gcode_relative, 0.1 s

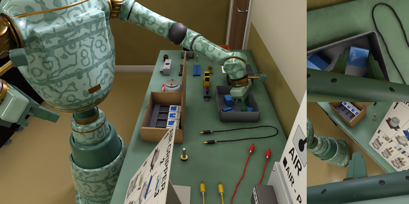R 452 -286 334, 0 62 -79, 100 1 0, 0. L 650 373 31, 36 4 -93, 10 -99 0, 37. Base. Camera 906 -416 642, -58 57 -58, 74 67 -7

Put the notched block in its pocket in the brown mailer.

T2 G91 G1 X-1.3 Y0.5 Z18.5 A0.0 B0.0 C0.0 S29.0
